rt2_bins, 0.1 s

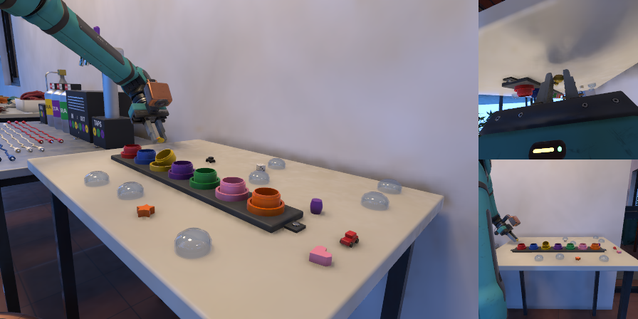R 635 -13 36, -20 -64 -74, 96 -30 0, 20. Camera 0 -680 191, 84 50 -23, 52 -86 4

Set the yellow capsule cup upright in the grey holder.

0 128 128 127 115 132 130 214
